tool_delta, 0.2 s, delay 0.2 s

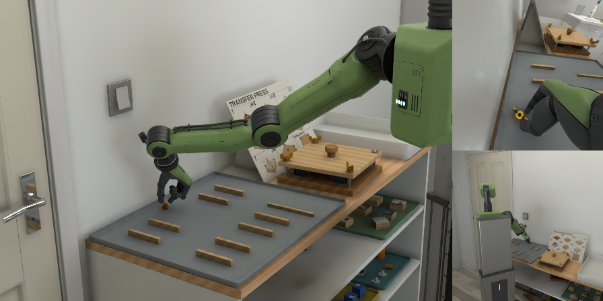R -185 726 1778, -38 91 13, 79 25 57, 7, tips 15 31 124, 15 62 125, 7 44 74, -10 40 66. Base. Camera 766, -1 31 95, 100 2 0

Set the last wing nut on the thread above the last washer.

R496504514502500501499t500500500i500500500m500500499r500500500 B500500500
